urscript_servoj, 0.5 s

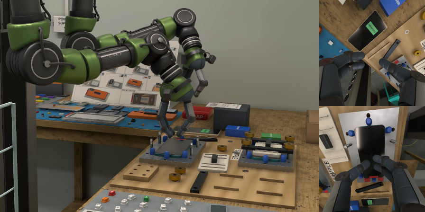R joints -56 1 99 -33 -76 -123, 369 98 71, 0 0 -100, -100 -1 0, 7, tips 0 -13 145, 12 11 147, -12 11 146. L joints 36 -12 121 41 -100 108, 366 341 129, 0 0 -100, 68 -73 0, 28, tips 0 23 129, 12 -22 130, -12 -22 130. Torso joints 731. Base. Camera 669 -1224 411, -25 95 -20, 97 26 3
servoj([-0.9727, 0.0093, 1.7222, -0.5797, -1.3295, -2.1504]) # right
rq_move(242) # right
set_thumb([0.000, -0.013, 0.145]) # right
set_index([0.012, 0.011, 0.147]) # right
set_middle([-0.012, 0.011, 0.146]) # right
servoj([0.6282, -0.2168, 2.1202, 0.7083, -1.7478, 1.8783]) # left
rq_move(198) # left
set_thumb([0.000, 0.023, 0.129]) # left
set_index([0.012, -0.022, 0.130]) # left
set_middle([-0.012, -0.022, 0.130]) # left
set_torso([0.731])
set_base([0.000, 0.000, 0.0000])

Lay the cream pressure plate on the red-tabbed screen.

servoj([-0.9530, 0.0162, 1.7655, -0.5665, -1.3610, -2.1949]) # right
rq_move(211) # right
set_thumb([0.000, -0.020, 0.146]) # right
set_index([0.012, 0.019, 0.147]) # right
set_middle([-0.012, 0.019, 0.147]) # right
rq_move(197) # left
set_index([0.012, -0.023, 0.131]) # left
set_middle([-0.012, -0.023, 0.131]) # left
set_base([0.000, 0.000, -0.0002])
